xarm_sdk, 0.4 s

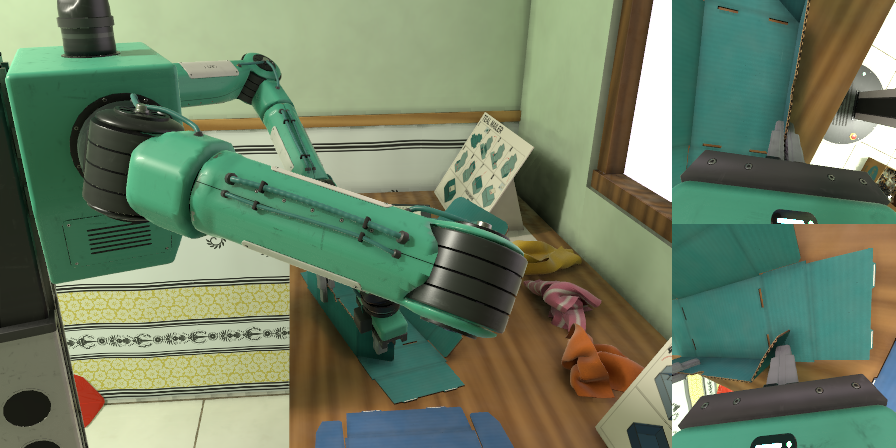R 460 -139 45, 17 32 -93, -1 -94 -33, 0. L 443 72 47, -4 -28 -96, -100 5 2, 2. Base. Camera 16 -983 674, 36 85 -38, 92 -40 -1
right.set_servo_cartesian([459.9, -139.4, 45.4, -160.6, -9.0, -3.6])
right.set_gripper_position(0)
left.set_servo_cartesian([443.0, 71.5, 46.8, 178.7, -16.4, -92.7])
left.set_gripper_position(19)
base.move(0.0, 0.0, 0.0)

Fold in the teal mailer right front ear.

right.set_servo_cartesian([473.2, -77.0, 46.1, -160.1, -5.1, -4.0])
left.set_servo_cartesian([441.6, 72.8, 42.0, 178.4, -16.3, -93.2])
left.set_gripper_position(3)
base.move(0.0, -0.1, 0.0)
